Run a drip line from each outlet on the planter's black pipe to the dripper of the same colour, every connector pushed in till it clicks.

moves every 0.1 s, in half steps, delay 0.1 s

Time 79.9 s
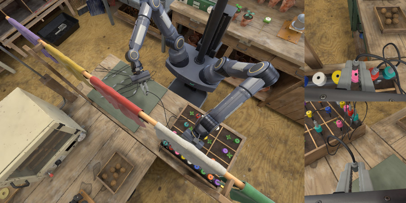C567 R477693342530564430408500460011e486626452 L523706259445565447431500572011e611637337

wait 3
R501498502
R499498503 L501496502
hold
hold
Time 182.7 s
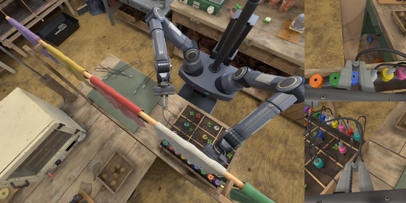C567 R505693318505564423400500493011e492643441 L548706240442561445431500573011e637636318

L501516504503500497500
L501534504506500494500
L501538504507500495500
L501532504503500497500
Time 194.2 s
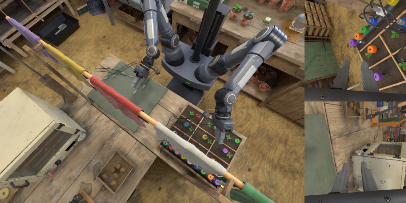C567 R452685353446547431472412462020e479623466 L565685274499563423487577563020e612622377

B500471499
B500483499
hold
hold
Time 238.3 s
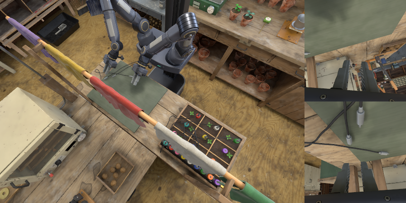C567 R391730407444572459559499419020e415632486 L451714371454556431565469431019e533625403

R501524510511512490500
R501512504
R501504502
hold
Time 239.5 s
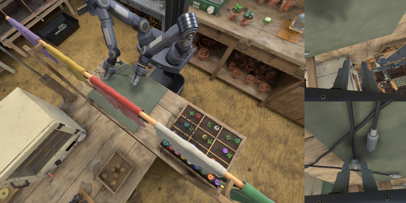C567 R387745405449577461561500421020e408640478 L451714371454556431565469431019e533625403

hold
hold
R502500499500500500480
hold
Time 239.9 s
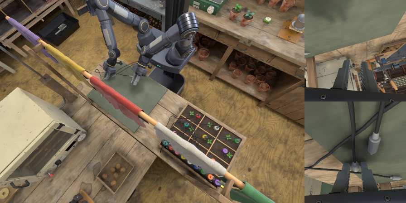C567 R386746405450577460562500422020e406641478 L451714371454556431565469431019e533625403

hold
hold
hold
hold
hold
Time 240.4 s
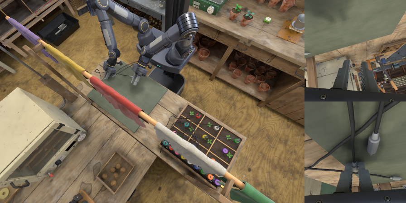C567 R386746405450577460562500422011e406641478 L451714371454556431565469431019e533625403

hold
R503490509 L496500508500502500500
R504480522499500503500 L485504518502506499500
R496464548500502506500 L465510538504510499500
R485450577501506510500 L442514559506514500500
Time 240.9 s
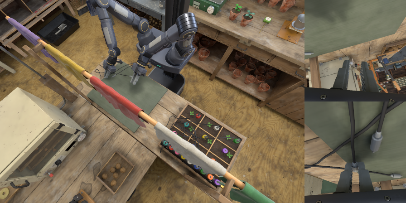C567 R387743408449576460562500422011e407640480 L449715374452557433563469429019e532626403

R466446608505516513500 L424516578509516501500
R450452624505524515500 L417516589511516502500
R437460633507530513500 L412518593517514505500e432524499
R430466633506534511500 L412518593521512505500e432528499
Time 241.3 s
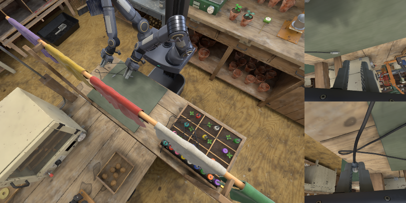C567 R379733430438572469551508415011e416630495 L433719390445561443555475420019e520628403

R427468634504536511500 L411528591527506503500e426534501
R428468632504538511500 L416536587532502501500e424538501
R439472617504536511500 L430548567531496498500e429544497
R449472601503532509500 L443554550528494494500
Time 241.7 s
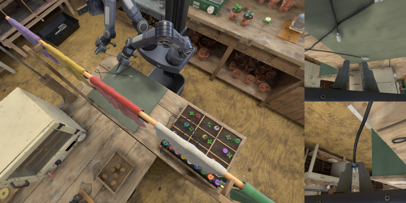C567 R363727458427567489527514405011e426625507 L415725409443570458553492415019e505635403

R467480569503520508500 L467544527518496496500
R484486540501512504500 L486526509508498497500
R498492513 L500510500502498499500
R501496504 L502502499
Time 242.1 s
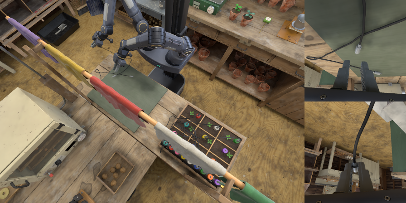C567 R357723471424565500513516402011e430624511 L408734414447577464555499417019e495642403

hold
hold
hold
hold
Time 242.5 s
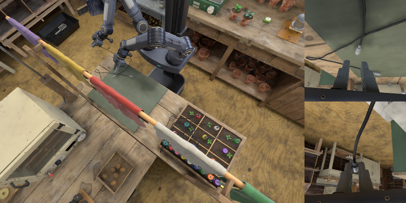C567 R357723471424565500513516402011e430624511 L408734414447577464556500417019e494643403

hold
R503498501
hold
hold
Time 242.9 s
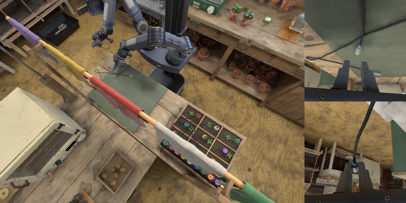C567 R357723471424565500513516402011e430624511 L408734414447577464556500417019e494643403

hold
hold
hold
hold
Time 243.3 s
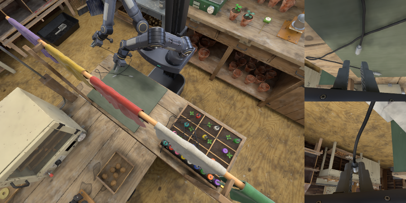C567 R357723471424565500513516402011e430624511 L408734414447577464556500417019e494643403

hold
hold
hold
hold
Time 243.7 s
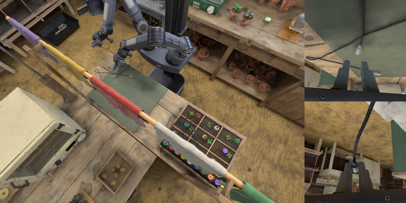C567 R357723471424565500513516402011e430624511 L408734414447577464556500417019e494643403

hold
hold
L495518491500508500500
L487538481500514500500
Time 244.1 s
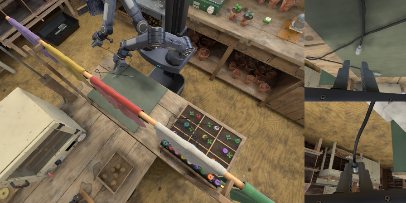C567 R357723471424565500513516402011e430624511 L407735413446577465554500416019e494643402

L484546480500514500500
L488540483501512502500
L492532490
L496524495
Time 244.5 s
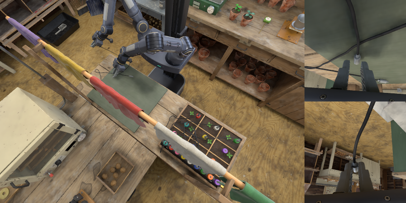C567 R357723471424565500513516402011e430624511 L404743410443576470547500412019e491648399

L500512500500500500500
hold
hold
L503498501500500500481
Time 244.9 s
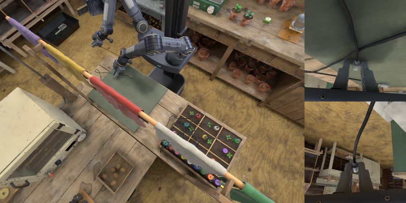C567 R357723471424565500513516402011e430624511 L404746409443577470547500412019e490650399

hold
hold
hold
hold
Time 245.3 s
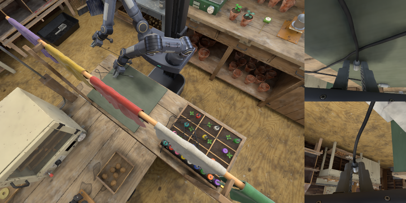C567 R357723471424565500513516402011e430624511 L404746409443577470547500412012e490650399

hold
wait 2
R507490502499500503500 L507490502500502500500
R512476504498500505500 L517478505498504501500
R526450495488502508500 L536456504495508504500
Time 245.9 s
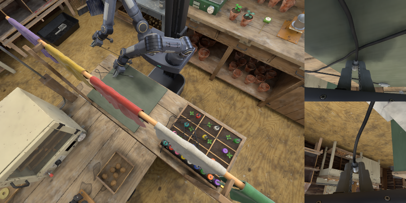C567 R358721471423563499513515402011e432623512 L405744410443577470546500411011e491648399

R538428482474506511500 L556434502489516504500
R544424461453516506500 L574416487477536506500
R540436446435528497500 L581414471464556506500
R534446435426536490500 L583422458453566506500
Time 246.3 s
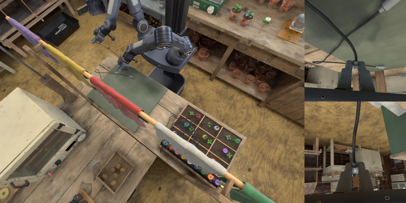C567 R366707464420559490501484401011e445621519 L419728407432569474522486404011e511635398

R530456434426538484500 L576432456448566503500e629460493
R526464436429538479500 L570440458443564501500
R524468436428538477500 L569444456438562499500
R525470438431538473500 L567450455436558493500
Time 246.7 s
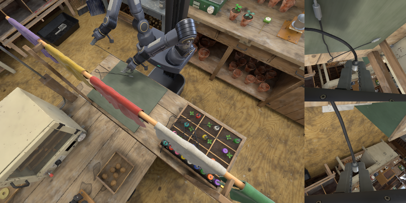C567 R370700452423561482474444422011e446621521 L432716399422560482483453413011e531629397

R523472439432538469500 L564452454433554490500
R523472434433540466500 L564454452430550487500
R523474434434540464500 L562458453431548484500
R523474434435538461500 L562460453431544478500
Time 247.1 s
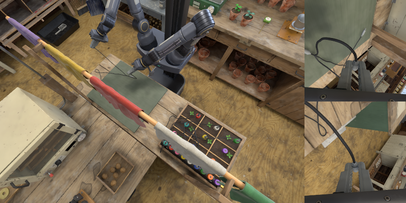C567 R376694436432567470438426475011e443621519 L447706388420558484449421465011e555624407

R523472434437536461500 L562460453429540474500
R525472434438536456500 L562458453428538470500
R528472429438534452500 L566460447429536466500
R529468426442528449500 L568460446431532461500
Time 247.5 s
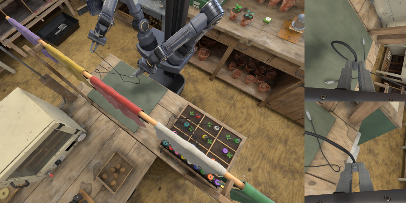C567 R380689423442569457419444519011e441621518 L458699378426563476433428516011e563622417

R530464424445522447500 L571456443432530458500
R530462428450514450500 L579448436432524452500
R527464439460506459500 L585446434438516452500
R521474457474500475500 L584444436447506459500
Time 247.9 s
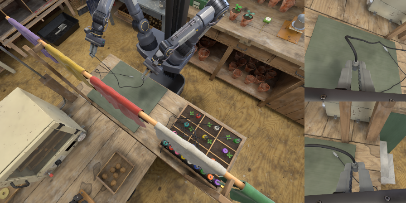C567 R386681406462567436411492545011e437622514 L475688364443568454423476560011e572622429

R514482474487498488500 L578446445460496470500e516502545
R507492491494498496500 L555460464477492483500
L531476480489494493500
L511490494
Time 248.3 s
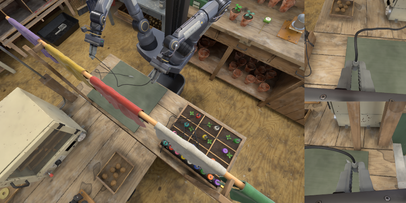C567 R388679403466565432411501545011e436622513 L487680355454565440420500560011e575622436

L504496499498498501500
R503498501
hold
hold
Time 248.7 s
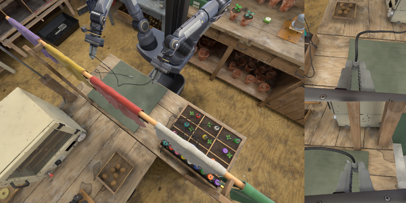C567 R388679403466565432410500545011e436622513 L488679354455564438419500559011e575623437

hold
hold
L501500504
L499500504
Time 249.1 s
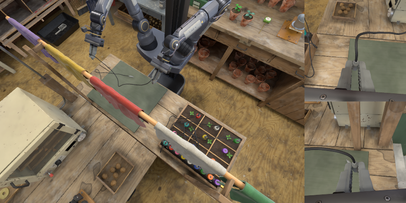C567 R388679403466565432410500545011e436622513 L488679355455564438419500559011e575623437

hold
hold
hold
hold
B500502500
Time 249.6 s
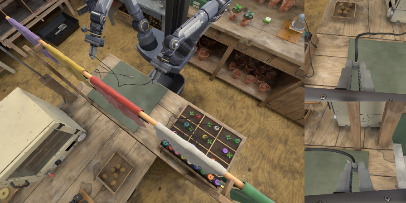C567 R388679403466565432410500545011e436622513 L487679355455564438419500559011e575623436

B500507500
B500514500
B500521500
B500529500
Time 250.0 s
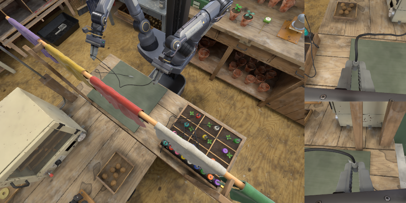C567 R390679401466565432410501544011e438622512 L490679353455564438419501559011e577623435

B500535501
B500542501
B500547501
B500554500
